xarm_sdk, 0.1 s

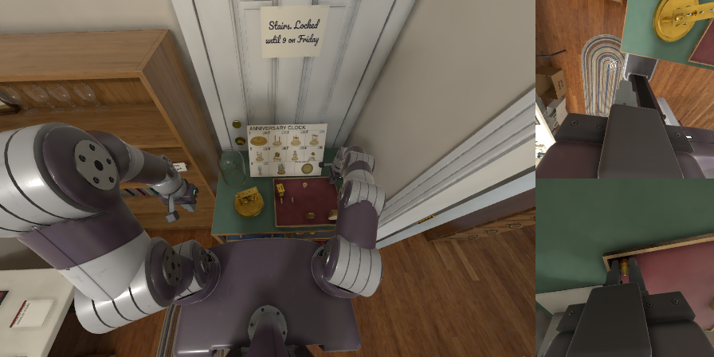R 548 -399 26, -1 0 -100, -100 0 1, 17. L 281 240 325, 1 0 -100, 0 -100 0, 0. Base. Camera 21 -25 902, 54 -1 -84, -3 -100 -1
right.set_servo_cartesian([548.4, -398.6, 25.9, 179.6, -0.2, -90.1])
right.set_gripper_position(153)
left.set_servo_cartesian([280.5, 240.0, 325.1, 179.9, -0.3, 0.0])
left.set_gripper_position(0)
base.move(0.0, 0.0, 0.0)

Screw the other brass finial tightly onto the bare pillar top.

right.set_servo_cartesian([548.3, -398.0, 25.8, 179.7, -0.5, -90.3])
right.set_gripper_position(75)
left.set_servo_cartesian([280.4, 240.1, 325.1, 179.9, -0.3, 0.0])
left.set_gripper_position(1)
